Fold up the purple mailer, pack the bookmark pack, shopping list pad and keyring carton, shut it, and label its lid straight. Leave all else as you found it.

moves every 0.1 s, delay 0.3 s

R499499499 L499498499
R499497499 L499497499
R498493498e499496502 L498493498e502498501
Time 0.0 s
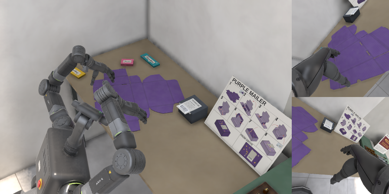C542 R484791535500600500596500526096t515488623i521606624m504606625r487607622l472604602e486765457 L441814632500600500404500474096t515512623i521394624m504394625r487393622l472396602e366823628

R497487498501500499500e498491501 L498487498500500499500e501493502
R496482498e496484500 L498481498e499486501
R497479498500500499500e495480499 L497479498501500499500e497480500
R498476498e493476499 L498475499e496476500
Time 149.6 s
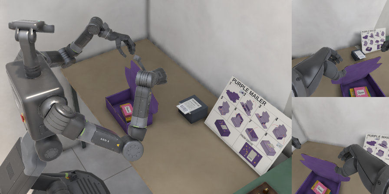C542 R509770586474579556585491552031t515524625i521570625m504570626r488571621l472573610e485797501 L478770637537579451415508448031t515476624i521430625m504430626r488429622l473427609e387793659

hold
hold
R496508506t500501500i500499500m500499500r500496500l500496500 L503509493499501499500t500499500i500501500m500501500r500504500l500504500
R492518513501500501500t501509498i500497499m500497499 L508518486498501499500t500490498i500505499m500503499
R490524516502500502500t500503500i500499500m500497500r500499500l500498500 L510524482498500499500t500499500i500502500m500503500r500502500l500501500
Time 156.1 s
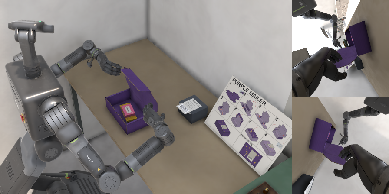C542 R515808565534533588407496538047t515515624i521578625m505578625r488578622l472581609e463814474 L463808651594533490510504599047t515484625i521422626m504422625r488422622l473420609e360815646

hold
R499499500
hold
hold
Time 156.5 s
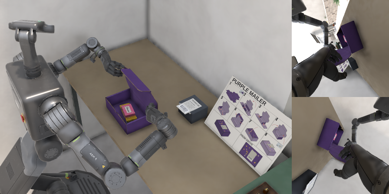C542 R517809567536537586407509535047t515515624i521578625m505578625r488578622l472581609e467811475 L466810653592538493512491599047t515484625i521422626m504422625r488422622l473420609e362812649

R499499501
hold
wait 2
R496499508500496499500 L506499494501504499500
R493499518500493498500 L512499489502508498500
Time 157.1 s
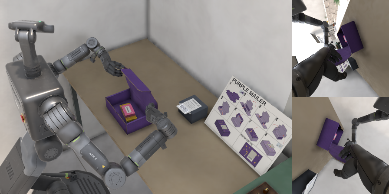C542 R517809567536537586407508535047t515515624i521578625m505578625r488578622l472581609e467812476 L466810653592538493511491599047t515484625i521422626m504422625r488422622l473420609e362812649

R490499526500493498500 L518499482501509499500
R489500527500496499500t500503500i500498500m499497500r500498500l500497500 L519500478t500497500i500503500m500502500r499503500l500503500
R489499519501502500500t500507500i500497500m499498500 L512499481500498500500t500494499m500501500
R491499507501508500500t500502500i500498500m500498500r500497500l500497500 L502499488500492499500t500498500m500502500r500502500
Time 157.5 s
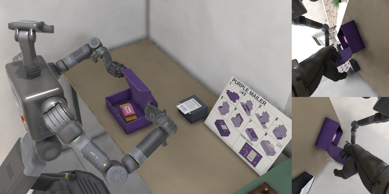C542 R516809571532537587405510531047t515515624i521578625m505578625r488578622l472581609e469811478 L468810650592536488517490598047t515484625i521422626m504422625r488422622l473420609e365812649

R491499500501511500500t500502500i500499500m500499500r500496499l500497500 L496499492500488499500t500497500i500502500m500501500r500503500l499503500
R492499500500512500500t501512498i500493499m500496499r500495499l500495500 L496499493500487500500t501488498i500507499m500503500r500505500l499505500
R493500501500513500500t500501500i500498500m500498500r500497500l500497500 L497499493500487500500t500498500i500503500m500502500r500502500l500502500
R493500501500513500500t500497500i500496500m500495500r500496500l500495500 L498500493500488500500t500497500i500505500m500505500r500505500l500505500
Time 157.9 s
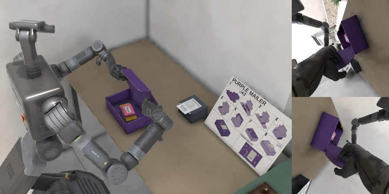C542 R512809579535536586406510534041t515519624i521575625m504576625r488575622l472577609e468813482 L473810643593536491514490598041t515480624i521425626m504424625r487424622l473422609e369814647

R492500501501512500500i500497501r500496500 L497500493500488499500t500504500r500501500
R492499501501512500500i500496500m500495500r500495500l501494500 L497500493500488500500t500501500i500505500m500505500l500506500
R492499501500512500500i500495500m500495500r500501500l501495500 L497499492499488500500i500505500m500505500l500505500
R492499501500512500500t500501500i500495500m500495500l500495500 L498499491499488500500t501500500i500505500m500505500l500505500
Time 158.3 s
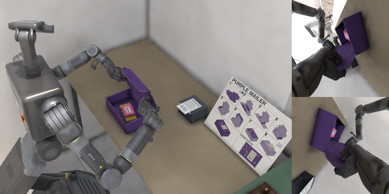C542 R510810579548536580413510548036t515521624i521572625m504572625r488571622l472573609e462817478 L473810642593536505498490599034t515477624i521430625m504427625r487428622l472426609e362817643

R491500502500512500500i500495500m500495500r500502500l500496500 L498500491500488499500t500499500i500505500m500499500l500505500
R489500503501512500500t500502500i500495500m500501500l500496500 L497500490500488499500i500505500l500505500
R485500504501510500500i500495500l500496500 L496500485500490500500t500497500i500505500l500505500
R482500505500508501500t500503500i500495500l500496500 L495500481499492500500t500497500i500505500l500505500
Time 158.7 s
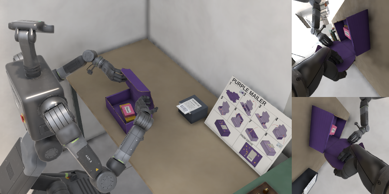C542 R507810579562536569424510564035t515516624i521565625m504566625r488570622l472566609e456820476 L471810639590536523479490597032t515482625i521437625m504433625r487428622l472434609e358820639

R483500505501504501500t499504500i500495500l500496500 L497500482498496500500t500496500i500505500l500505500
R488500505502501502500i500495500l500496500 L499500487498499499500i500506500l500505500
R492501506502499502500i500494500l500496500 L502500489498501499500i500506500l500505500
R493501507t500504500i500494500l500495500 L502501489t501482497i500506497m500503499r500502499l500498500
